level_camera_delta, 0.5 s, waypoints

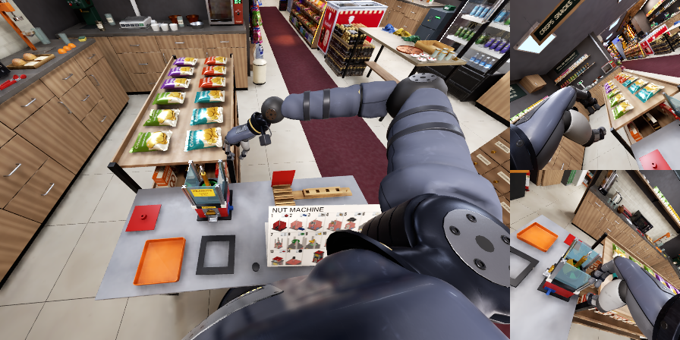R -67 464 426, -8 100 1, -99 -8 6, 17, tips 15 31 124, 24 62 125, 6 63 125, -10 40 66, -22 40 59. L -513 262 126, -1 82 57, 2 57 -82, 35, tips 15 -22 124, 24 -71 125, 7 -71 125, -10 -40 66, -22 -39 59. Base. Head -27 52. Camera 824, 0 79 61, 100 0 0

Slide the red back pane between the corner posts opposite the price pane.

R500501500500500500499t500499500m500500500r500500499l500500499 L500500498500500500499t500500500i500501500m500500500l501500500 B500500425
